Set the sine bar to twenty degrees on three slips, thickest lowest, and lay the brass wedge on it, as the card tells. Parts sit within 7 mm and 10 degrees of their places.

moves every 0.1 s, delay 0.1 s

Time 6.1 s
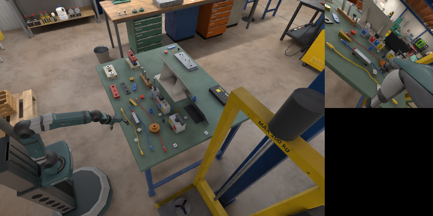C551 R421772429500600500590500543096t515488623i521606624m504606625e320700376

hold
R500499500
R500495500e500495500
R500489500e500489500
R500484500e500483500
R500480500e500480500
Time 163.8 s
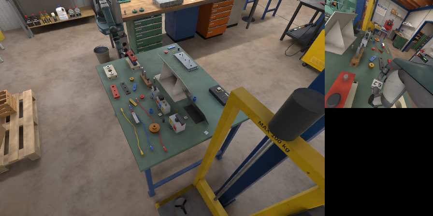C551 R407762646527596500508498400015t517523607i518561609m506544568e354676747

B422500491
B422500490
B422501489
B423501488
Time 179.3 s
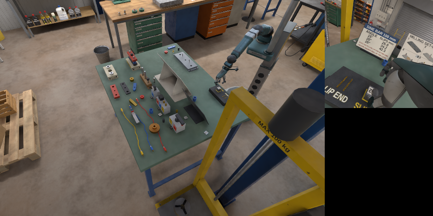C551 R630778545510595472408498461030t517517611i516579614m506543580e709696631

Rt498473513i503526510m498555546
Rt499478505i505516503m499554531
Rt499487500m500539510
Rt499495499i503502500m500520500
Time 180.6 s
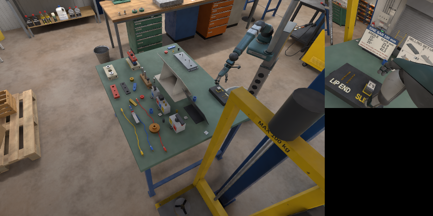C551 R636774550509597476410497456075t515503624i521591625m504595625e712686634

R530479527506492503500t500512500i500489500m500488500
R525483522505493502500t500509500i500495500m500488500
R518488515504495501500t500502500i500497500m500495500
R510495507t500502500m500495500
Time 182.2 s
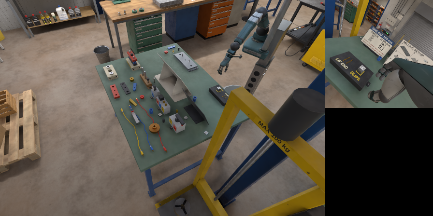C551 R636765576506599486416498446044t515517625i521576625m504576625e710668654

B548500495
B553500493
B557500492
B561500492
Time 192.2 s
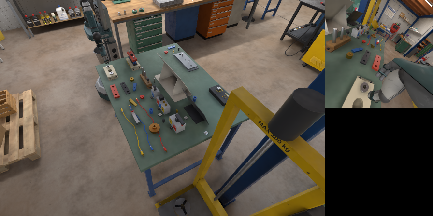C551 R359765615515599501523498403044t515517625i521576625m504576625e310668710

B557500506
B553500506
B548500506
B544500505
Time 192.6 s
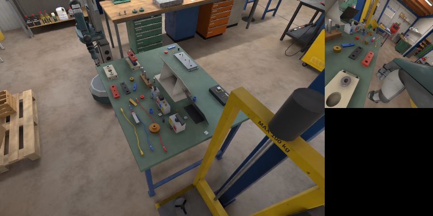C551 R342765604515599501525498403044t515517625i521576625m504576625e292668699

B539500504
B535500503
B530500503
B525500503
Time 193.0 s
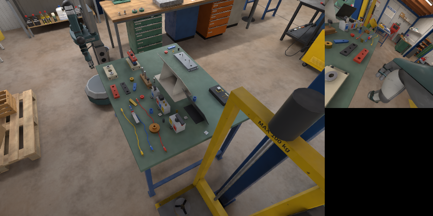C551 R332765598515599501526498403044t515517625i521576625m504576625e282668693

B519500502
B514500501
B509500500
hold
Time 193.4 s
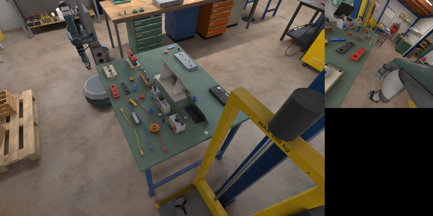C551 R327765594515599502526498404044t515517625i521576625m504576625e275668688

B503500502
B507500508
B514500515
B520501522
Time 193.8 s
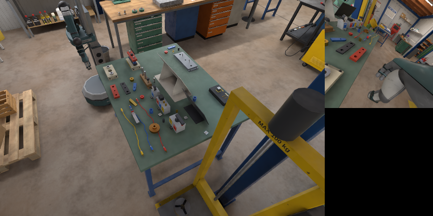C551 R327765594515599502528497404044t515517625i521576625m504576625e274668687

R500500500 B526501529
B531501535
B537501540
R499500500 B542502546
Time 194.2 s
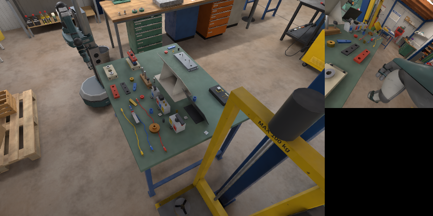C551 R332765594515599503537497407044t515517625i521576625m504576625e269668681

B547502552
B551503556
R500500500 B555503560
B559504564
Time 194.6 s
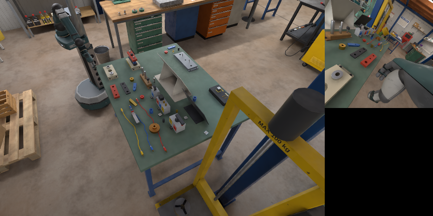C551 R338765596514599505550497413044t515517625i521576625m504576625e265668674

R501500500 B563504568
B566505572
R500500500 B569505574
B572505577
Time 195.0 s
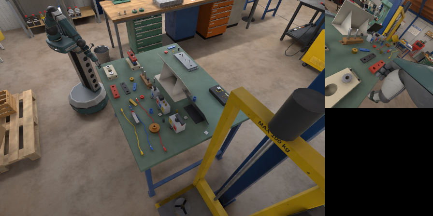C551 R349765600512599508569498428044t515517625i521576625m504576625e258668657

R500500500 B574506579
B575506582
B575506582
B576506582
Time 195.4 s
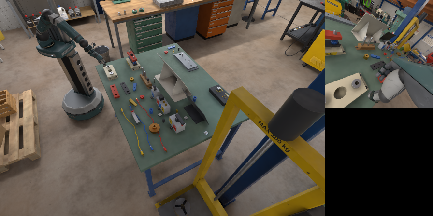C551 R356765604510599511582497443044t515517625i521576625m504576625e256668644

B577506583
B576506582
B576506582
B574506581
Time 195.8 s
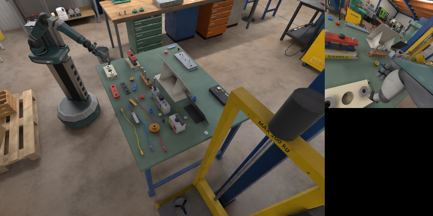C551 R364765612508599513594498465044t515517625i521576625m504576625e257668626

B573506579
B571506577
B568506573
B565505569
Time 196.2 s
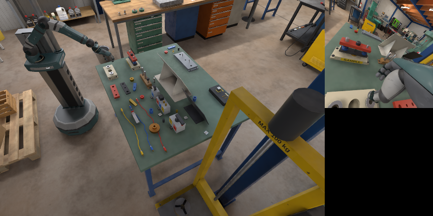C551 R370765621504599515599498488044t515517625i521576625m504576625e262668610

B562505565
B558504561
R500500500 B554504558
B550504552
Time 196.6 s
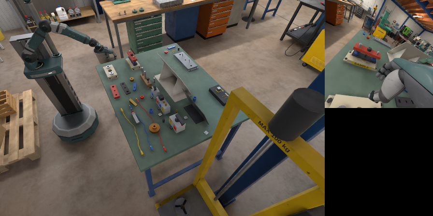C551 R372765630501599515600498508044t515517625i521576625m504576625e270668598

B545503546
B540502539
B535502533
R500499500 B530502528
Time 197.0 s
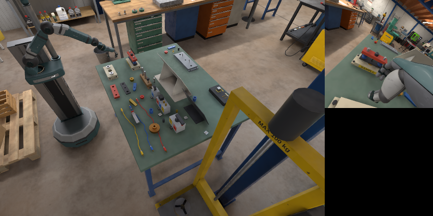C551 R373765636499599515597498522044t515517625i521576625m504576625e277668589

B524501521
B518501514
R500500499 B512501509
R499500500 B506501505
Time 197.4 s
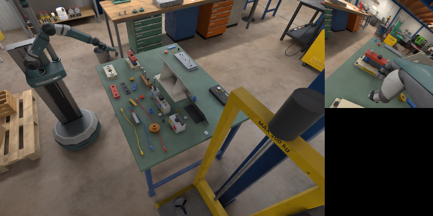C551 R374765639498599515596498529044t515517625i521576625m504576625e281668585

hold
hold
hold
hold
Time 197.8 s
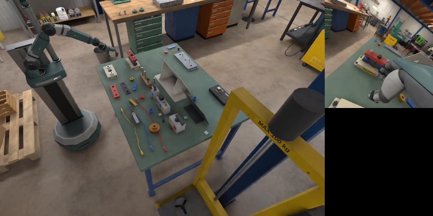C551 R374765638498599515596497529044t515517625i521576625m504576625e282668584

hold
hold
hold
hold
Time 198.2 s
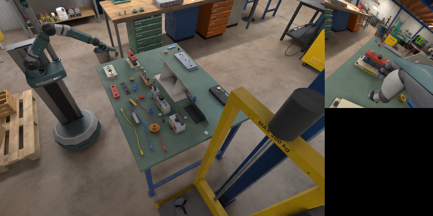C551 R374765639498599515596497529044t515517625i521576625m504576625e282668584

hold
R489507495498498500500 B500500500
R476515489496495499500
R465521484495493499500
R459525482494492499500
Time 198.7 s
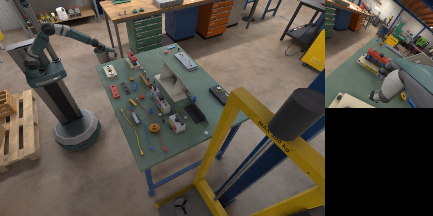C551 R368769636498599511594498534044t515517625i521576625m504576625e279665583

R458527481494491499500
R459526481494491499500
R467521484495493499500
R476515489496495500500
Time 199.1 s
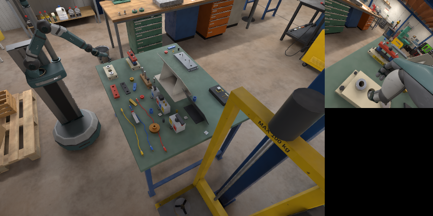C551 R351780628500600503589499545044t515517625i521576625m504576625e275662582

R487508495
R495503498
R500500500500500500500
hold
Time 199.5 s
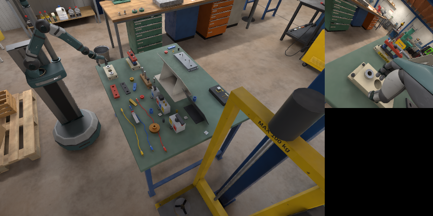C551 R346783625500600500588500548044t515517625i521576625m504576625e275661582

hold
B503500500
B509500499
B516500498
B523500495
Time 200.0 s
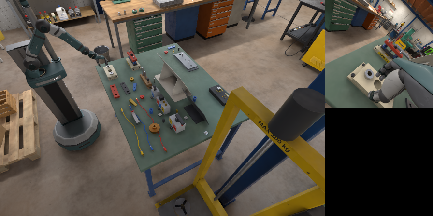C551 R347783625500600500588500548044t515517625i521576625m504576625e276661581

B529500494
B535499492
B541499491
B547499492
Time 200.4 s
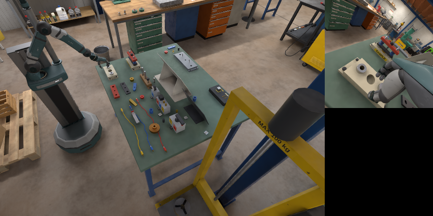C551 R355783613500600500588500548044t515517625i521576625m504576625e285661567

B552499494
B557499494
B561499494
B565498494
